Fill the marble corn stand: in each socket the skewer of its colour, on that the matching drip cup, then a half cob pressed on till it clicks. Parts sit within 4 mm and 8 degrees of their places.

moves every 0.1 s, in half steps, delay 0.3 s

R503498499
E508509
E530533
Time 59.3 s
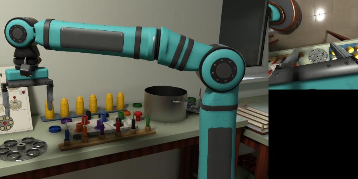C515 R425574460500600500414500449110

E560566
E592601
E615627
E627640
E624637
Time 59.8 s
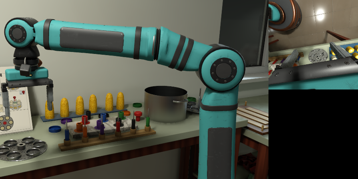C515 R425575460500600500414500449110

E608619
E580587
E547551
hold
hold
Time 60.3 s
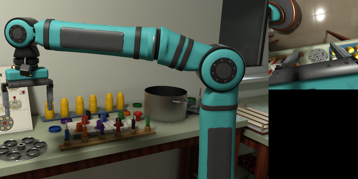C515 R425575460500600500414500449110

hold
hold
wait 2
R511506525507500504460
R517516554514502508460
R528528591521502512460
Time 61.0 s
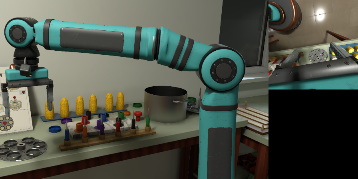C515 R425575460500600500414500449110

R534536615528504516460
R537542631531504518472
R541542637533504519500
R540544640535504520500
R541542640535504520500
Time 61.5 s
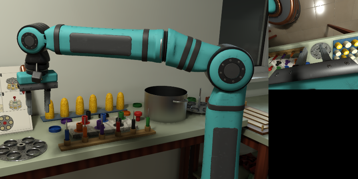C515 R428579474494599511413500450034

R542542640535502519500
R541540634533502518500
R536534615530502516500
R527526589523502512500
R516514554516502509500
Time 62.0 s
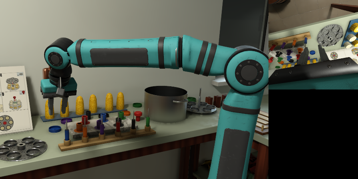C515 R436589502482593532412500453034

hold
hold
R504498502
hold
hold
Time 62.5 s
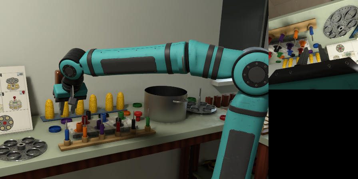C515 R440593516476587544411499454034

hold
hold
R503496499
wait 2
R502514496
R499536493
R497564492
R499580493
R501586494
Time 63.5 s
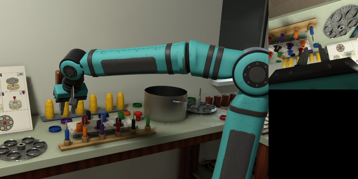C515 R440594516476586544411500454034

R502580496
R502562496
R501544498
R503526499
R503512499500500500476
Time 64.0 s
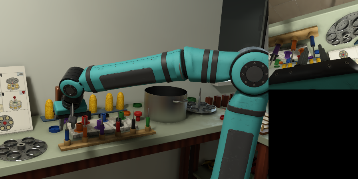C515 R439609515476586544411500454034

R503504499
hold
hold
R503496499500500500494
R503478499500500500494
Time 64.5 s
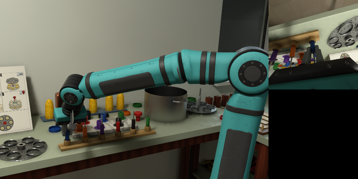C515 R439614515477586544411500454015

R503452499
R504416505
R507392513
R522400543
R537424576
R551458606
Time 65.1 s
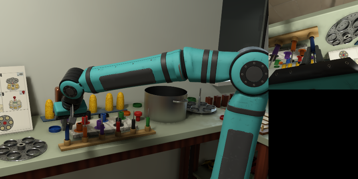C515 R440607516477587544411500454015

R556480622
R559492628
R560498631
R562498630
R562500630
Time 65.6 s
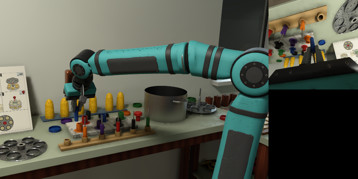C515 R447595532476587544411499453015

R562502630
R561506629
R559514628
R555520622
R547526599
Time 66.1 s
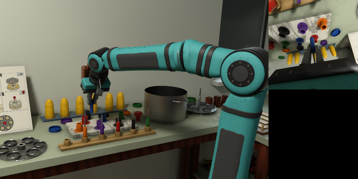C515 R459595558476587544411499453015

R534530572
R520524540
hold
R504504505
hold
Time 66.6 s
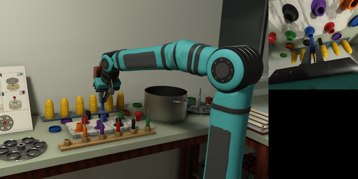C515 R468600579476587544411499454015

hold
R500496496
R499496493
hold
hold
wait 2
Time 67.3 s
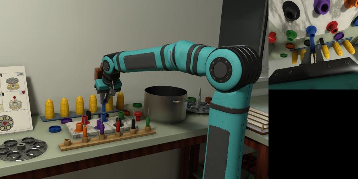C515 R468601580477587544411500454015

R501512498
R499526497
R499544497
R501552498
R503548499
R503536499
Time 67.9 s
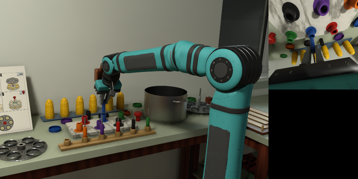C515 R468603580477586544411500454015

R502522496
R501510498500500500516
hold
hold
hold
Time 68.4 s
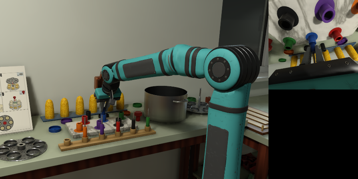C515 R468612580477586544411500454015

hold
hold
R513488475
R524476449
R542462416
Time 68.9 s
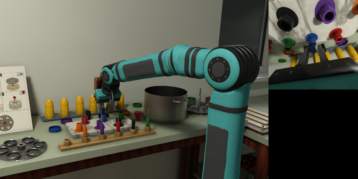C515 R468612580477587544411500454031

R552452396
R557446383
R559444378500500500503
R560444378
R559448382
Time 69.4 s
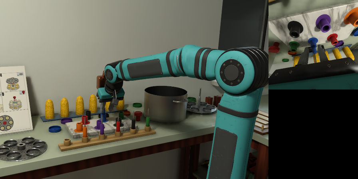C515 R473608570477586545411500454031

R551454398
R540466419
R523478451
hold
R505494491
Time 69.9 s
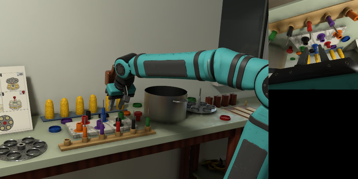C515 R484597546477586545411500454034

hold
hold
hold
R501514498
R501534498
R501560498
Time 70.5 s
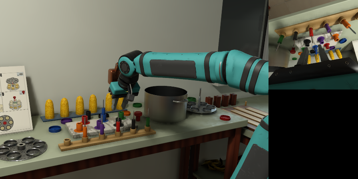C515 R487595540477586545411500454034

R501574498
R499578497
R501572498
R502558496
R501540498
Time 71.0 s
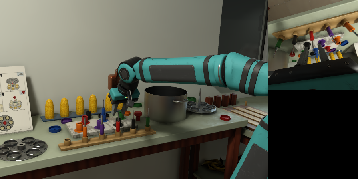C515 R487602540477586544411500454034

R501524498
R501510498500500500476
R501504498
hold
hold
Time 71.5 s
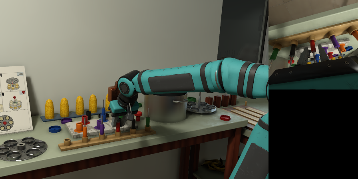C515 R487614540477586545411500454034

R501496498
R501476498500500500494
R501450498
R497414501
R487390507
R459402531
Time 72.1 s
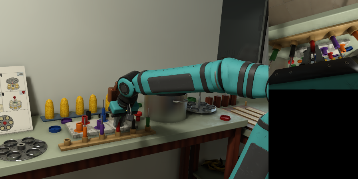C515 R487613540477587544411500454015

R429428553
R403462573
R388482584
R385494587
R384500588
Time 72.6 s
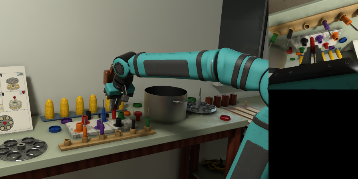C515 R480596545477587544411500454015

R388508586
R392518581
R415530564
R441536544
R469528525
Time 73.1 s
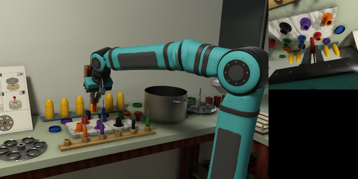C515 R458596563477587544411500454015

R488516510
hold
hold
hold
R503512499
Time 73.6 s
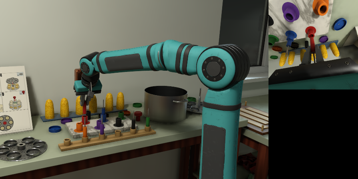C515 R447601570477587545411500454015

R502526501
R502544501
R503550499
R501546498
R502536496
R501520498
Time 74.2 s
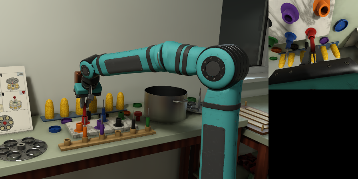C515 R447605570477586545411500454015

R503510499500500500516
hold
hold
hold
hold
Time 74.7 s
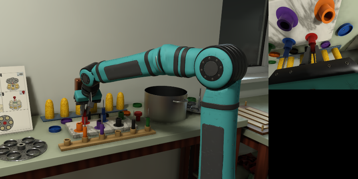C515 R447612570477586545411500454019

hold
R506478488
R511460470
R517442441
R522436415
R522444392
R521454378500500500503
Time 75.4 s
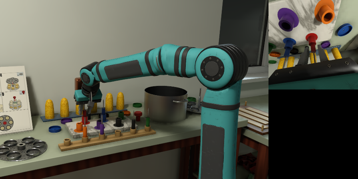C515 R448610569477587545411500454031

R519464372
R520468371
R519472372
R519474377
R516478396
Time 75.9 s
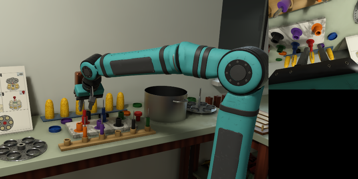C515 R452600549477586545411500454034

R512482421
R507488452
R504494475
hold
hold
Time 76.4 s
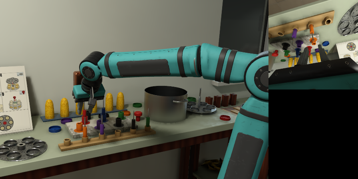C515 R455596526477586545411500454034

hold
hold
R503514499
R502534501
R502558501
R500574500
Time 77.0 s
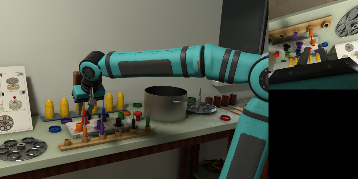C515 R455595523477586545411500454034

R501576498
R502572496
R504556497
R501540498
R501522498
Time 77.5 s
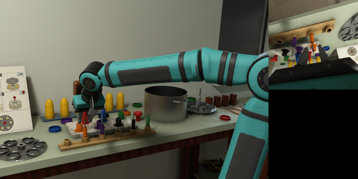C515 R455606524477586545411500454034

R501510498499500502476
R503504499
R503502499
hold
R503496499
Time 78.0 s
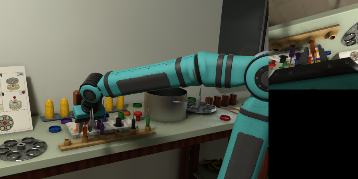C515 R455614523477586545411500454021

R503480499501500498494
R502456501
R499420502
R496398512
R484410544
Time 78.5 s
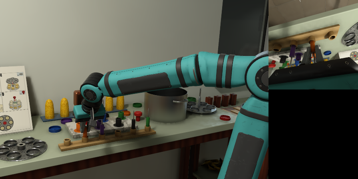C515 R455613524477587544411500454015

R470442579
R458478607
R453500615500500500500
R462514598
R474520572
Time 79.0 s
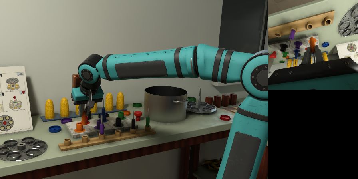C515 R452598531477587544411500454015

R486518540
hold
hold
hold
hold
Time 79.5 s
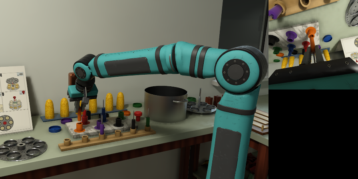C515 R446601547477587544411500454015

R503512499
R503526499
R503542499
R503550499
R504546497
R503534499
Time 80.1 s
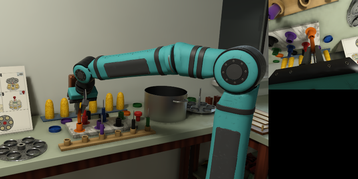C515 R445604548477587544411500454015

R504520497
R501510498500500500516
hold
hold
hold
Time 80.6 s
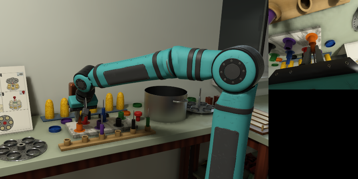C515 R446612548477587544411500454017

R503498499
hold
hold
hold
hold
